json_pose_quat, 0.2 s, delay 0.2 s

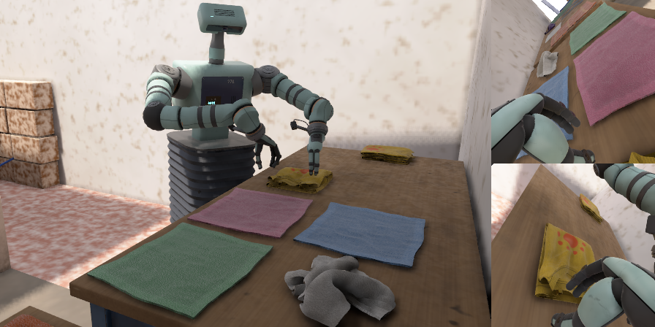R 524 -39 886, -1 1 -100, -4 100 1, 34, tips 13 16 104, 18 63 105, 3 63 105. L 644 57 888, 0 0 -100, -82 57 0, 34, tips 13 -16 105, 18 -63 106, 3 -63 105. Base. Camera 1597 -713 1214, -85 47 -25, 48 88 1
{"right": {"position": [0.524, -0.039, 0.886], "rotation": [0.003, 0.022, -1.000, -0.003], "gripper": 0.034, "thumb": [0.013, 0.016, 0.104], "index": [0.018, 0.063, 0.105], "middle": [0.003, 0.063, 0.105]}, "left": {"position": [0.644, 0.057, 0.888], "rotation": [0.001, 0.464, -0.886, -0.001], "gripper": 0.034, "thumb": [0.013, -0.016, 0.105], "index": [0.018, -0.063, 0.106], "middle": [0.003, -0.063, 0.105]}, "base": [0.000, 0.000, 0.000]}

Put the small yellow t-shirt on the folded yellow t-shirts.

{"right": {"position": [0.521, -0.032, 0.886], "rotation": [0.004, -0.103, -0.995, -0.002], "gripper": 0.037, "thumb": [0.013, 0.015, 0.104], "index": [0.018, 0.064, 0.105], "middle": [0.003, 0.065, 0.105]}, "left": {"position": [0.640, 0.062, 0.887], "rotation": [0.001, 0.397, -0.918, 0.000], "gripper": 0.037, "thumb": [0.013, -0.015, 0.105], "index": [0.018, -0.064, 0.106], "middle": [0.003, -0.065, 0.105]}}
